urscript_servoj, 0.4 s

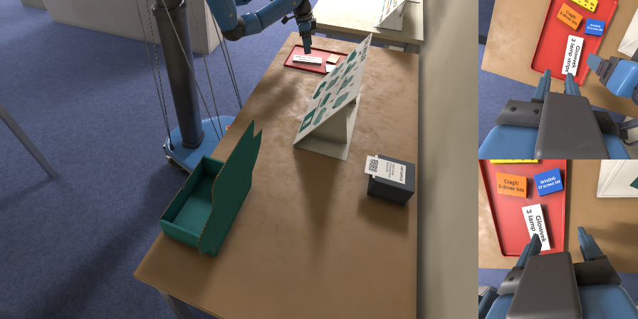R joints -39 16 93 -11 -96 38, 489 66 915, 29 -1 -96, -2 -100 1, 74. L joints -3 -9 133 1 -100 3, 435 194 978, 41 -3 -91, -1 -100 3, 30. Torso joints 736. Base. Camera 424 -1201 1547, -13 64 -75, 98 20 0
servoj([-0.6885, 0.2759, 1.6224, -0.1954, -1.6740, 0.6632]) # right
rq_move(54) # right
servoj([-0.0567, -0.1560, 2.3150, 0.0100, -1.7392, 0.0520]) # left
rq_move(173) # left
set_torso([0.736])
set_base([0.000, 0.000, 0.0000])

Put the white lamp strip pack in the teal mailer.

servoj([-0.7540, 0.4436, 1.3065, -0.1454, -1.5993, 0.7644]) # right
servoj([0.1458, -0.2449, 2.5233, 0.0986, -1.8957, -0.1049]) # left
